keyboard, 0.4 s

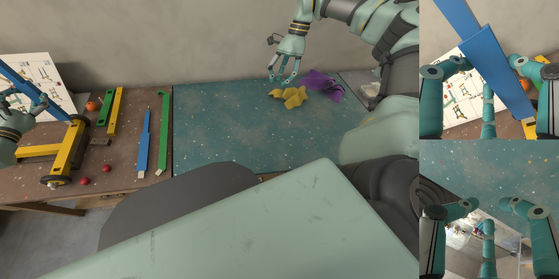R 268 407 516, -12 94 -31, 98 16 9, 32, tips 0 -25 147, 21 12 147, -21 12 147. L -623 400 413, -10 1 100, 100 0 10, 48, tips 0 37 147, 25 -17 145, -25 -16 145. Base. Camera 647, 0 86 51, 100 0 0

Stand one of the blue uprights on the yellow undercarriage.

L> f3 x15 index 1 0 1
